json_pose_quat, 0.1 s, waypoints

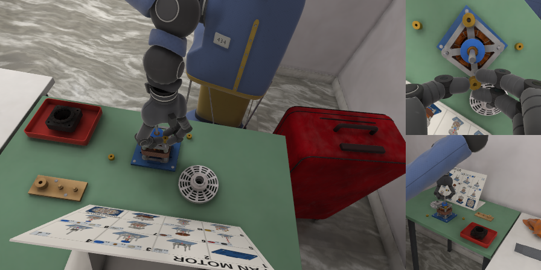R 641 -86 121, -1 1 -100, -74 67 1, 4, tips 0 -16 157, 15 12 160, -15 9 160. Base. Camera 1002 61 688, -60 -7 -80, -29 95 13
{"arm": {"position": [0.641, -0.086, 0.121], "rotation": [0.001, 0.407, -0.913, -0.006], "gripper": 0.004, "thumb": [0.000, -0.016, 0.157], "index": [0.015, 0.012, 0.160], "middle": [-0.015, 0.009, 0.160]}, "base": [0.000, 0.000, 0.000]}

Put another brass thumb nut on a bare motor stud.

{"arm": {"position": [0.641, -0.085, 0.110], "rotation": [0.000, 0.407, -0.913, -0.006], "gripper": 0.000, "thumb": [0.000, -0.010, 0.154], "index": [0.015, 0.004, 0.155], "middle": [-0.015, 0.005, 0.158]}, "base": [0.001, 0.000, 0.000]}
